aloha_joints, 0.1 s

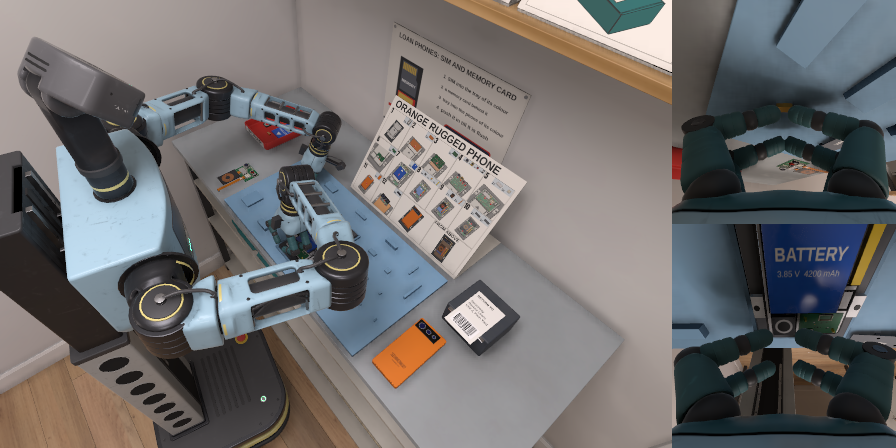R joints 86 13 -100 100 -83 83 -16, 336 20 40, -22 -4 -97, 21 -98 0, 18, tips 19 -17 109, 19 17 109, -19 17 109, -19 -17 109. L joints 76 38 -89 78 -101 99 -92, 495 256 12, -22 23 -95, -69 -73 -1, 5, tips 19 11 108, 19 -11 108, -19 -6 108, -19 7 108. Torso joints 646. Base. Camera 175 -588 900, 28 56 -78, 90 -44 1
[1.330, 0.655, -1.559, 1.359, -1.756, 1.721, -1.610, 0.05, 0.019, 0.011, 0.108, 0.019, -0.011, 0.108, -0.019, -0.006, 0.108, -0.019, 0.007, 0.108, 1.504, 0.220, -1.745, 1.739, -1.447, 1.452, -0.277, 0.16, 0.019, -0.017, 0.109, 0.019, 0.017, 0.109, -0.019, 0.017, 0.109, -0.019, -0.017, 0.109, 0.646, 0.000, 0.000, 0.000]

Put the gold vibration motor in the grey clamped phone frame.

[1.338, 0.659, -1.556, 1.365, -1.751, 1.732, -1.609, 0.01, 0.019, 0.009, 0.107, 0.019, -0.008, 0.107, -0.019, -0.003, 0.107, -0.019, 0.005, 0.107, 1.504, 0.220, -1.745, 1.740, -1.447, 1.452, -0.276, 0.16, 0.019, -0.017, 0.109, 0.019, 0.018, 0.109, -0.019, 0.016, 0.109, -0.019, -0.017, 0.109, 0.646, 0.000, 0.000, 0.000]
